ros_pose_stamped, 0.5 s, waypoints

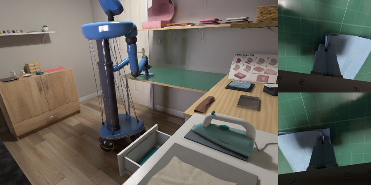R 449 -114 821, 17 0 -99, -99 0 -17, 2. L 442 97 821, 27 0 -96, 96 0 27, 3. Base. Camera -1195 -1413 1380, 70 62 -36, 65 -76 -6
right_pose: {position: {x: 0.4485, y: -0.1140, z: 0.8206}, orientation: {x: -0.706, y: 0.703, z: -0.060, w: 0.060}}
right_gripper: {position: 0.0023}
left_pose: {position: {x: 0.4423, y: 0.0967, z: 0.8206}, orientation: {x: 0.702, y: 0.699, z: 0.097, w: 0.098}}
left_gripper: {position: 0.0031}
base: {forward: 0.0000, left: 0.0000, turn_left: 0.000}

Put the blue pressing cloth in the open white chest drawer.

right_pose: {position: {x: 0.4436, y: -0.1139, z: 0.8232}, orientation: {x: -0.706, y: 0.703, z: -0.060, w: 0.060}}
right_gripper: {position: 0.0153}
left_pose: {position: {x: 0.4423, y: 0.0966, z: 0.8203}, orientation: {x: 0.701, y: 0.699, z: 0.098, w: 0.098}}
left_gripper: {position: 0.0000}
base: {forward: 0.0002, left: 0.0000, turn_left: 0.000}
